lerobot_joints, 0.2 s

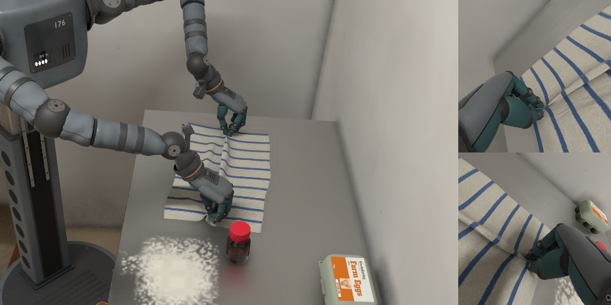R joints 72 -8 -96 44 -116 40 -155, 546 142 16, 1 0 -100, 78 62 1, 0, tips 15 37 125, 23 48 125, 4 47 126, -12 47 121, -27 49 109. L joints 38 93 -77 122 23 -54 102, 337 405 16, 0 0 -100, -78 -63 0, 0, tips 15 -35 125, 22 -48 125, 4 -49 125, -12 -47 122, -28 -49 109. Torso joints 792. Camera 1247 -625 1010, -52 59 -61, 71 70 8
{"right_j1.pos": 72.4, "right_j2.pos": -8.4, "right_j3.pos": -96.2, "right_j4.pos": 44.0, "right_j5.pos": -115.5, "right_j6.pos": 39.7, "right_j7.pos": -154.9, "right_grip.pos": 0, "right_thumb_x.pos": 15.2, "right_thumb_y.pos": 36.8, "right_thumb_z.pos": 125.2, "right_index_x.pos": 22.7, "right_index_y.pos": 48.1, "right_index_z.pos": 125.0, "right_middle_x.pos": 4.2, "right_middle_y.pos": 46.8, "right_middle_z.pos": 125.6, "right_ring_x.pos": -12.5, "right_ring_y.pos": 47.2, "right_ring_z.pos": 121.2, "right_little_x.pos": -27.2, "right_little_y.pos": 49.3, "right_little_z.pos": 109.3, "left_j1.pos": 37.9, "left_j2.pos": 93.4, "left_j3.pos": -77.5, "left_j4.pos": 122.2, "left_j5.pos": 23.3, "left_j6.pos": -54.3, "left_j7.pos": 101.8, "left_grip.pos": 0, "left_thumb_x.pos": 14.9, "left_thumb_y.pos": -35.0, "left_thumb_z.pos": 125.0, "left_index_x.pos": 22.1, "left_index_y.pos": -47.9, "left_index_z.pos": 124.9, "left_middle_x.pos": 4.5, "left_middle_y.pos": -48.5, "left_middle_z.pos": 124.9, "left_ring_x.pos": -12.4, "left_ring_y.pos": -46.5, "left_ring_z.pos": 121.9, "left_little_x.pos": -27.5, "left_little_y.pos": -48.8, "left_little_z.pos": 109.4, "t1.pos": 791.7}

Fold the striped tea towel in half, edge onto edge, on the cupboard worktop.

{"right_j1.pos": 74.1, "right_j2.pos": -5.3, "right_j3.pos": -96.7, "right_j4.pos": 50.4, "right_j5.pos": -119.0, "right_j6.pos": 39.9, "right_j7.pos": -149.0, "right_grip.pos": 0, "right_thumb_x.pos": 16.5, "right_thumb_y.pos": 55.8, "right_thumb_z.pos": 118.7, "right_index_x.pos": 20.3, "right_index_y.pos": 38.7, "right_index_z.pos": 121.1, "right_middle_x.pos": 4.6, "right_middle_y.pos": 42.3, "right_middle_z.pos": 123.3, "right_ring_x.pos": -12.5, "right_ring_y.pos": 47.0, "right_ring_z.pos": 121.1, "right_little_x.pos": -27.0, "right_little_y.pos": 49.8, "right_little_z.pos": 109.3, "left_j1.pos": 38.8, "left_j2.pos": 95.1, "left_j3.pos": -76.2, "left_j4.pos": 123.8, "left_j5.pos": 24.5, "left_j6.pos": -55.0, "left_j7.pos": 100.3, "left_grip.pos": 0, "left_thumb_x.pos": 16.5, "left_thumb_y.pos": -53.1, "left_thumb_z.pos": 119.1, "left_index_x.pos": 20.3, "left_index_y.pos": -39.4, "left_index_z.pos": 121.6, "left_middle_x.pos": 4.7, "left_middle_y.pos": -45.7, "left_middle_z.pos": 123.7, "left_ring_x.pos": -12.4, "left_ring_y.pos": -46.5, "left_ring_z.pos": 121.9, "left_little_x.pos": -27.0, "left_little_y.pos": -49.3, "left_little_z.pos": 109.3, "t1.pos": 791.8}
